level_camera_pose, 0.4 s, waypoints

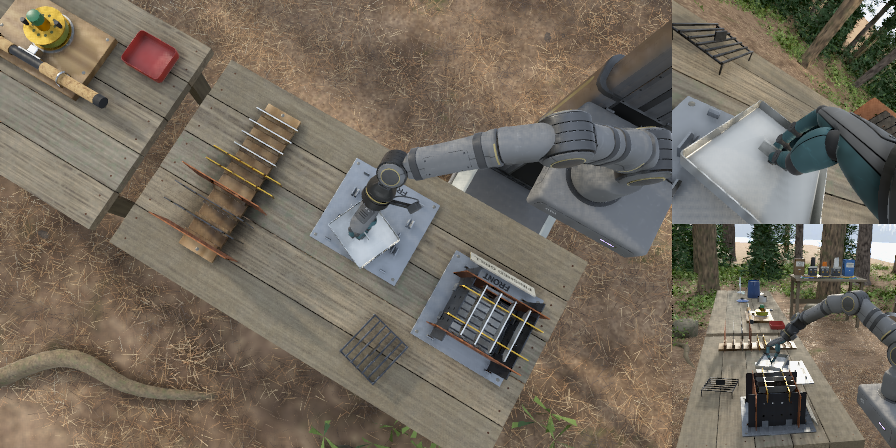R 68 1056 135, 10 98 -15, -75 -2 -66, 0, tips 14 34 104, 18 44 104, 5 43 105. Base. Camera 1919, 0 99 14, 100 0 0
R517764284510598485425498434000t500500500i500500500m500500500 B500500500

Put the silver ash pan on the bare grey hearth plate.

R521761288518596479443492418001t504532481i498480488m499488493
